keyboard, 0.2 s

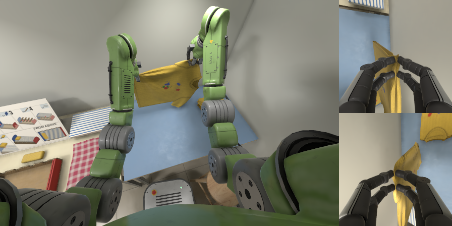R 122 390 609, -13 86 50, 21 52 -83, 0, tips 18 -9 145, 18 7 144, -18 8 144, -18 -8 145. L -189 436 531, -12 86 50, -21 -51 83, 1, tips 19 9 145, 18 -8 144, -18 -8 144, -18 9 145. Base. Head -8 56. Camera 1596, 0 83 56, 100 0 0

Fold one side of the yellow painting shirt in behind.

R> d5 f18 s19 k1 L> d5 f18 s21 k2 l1 x1
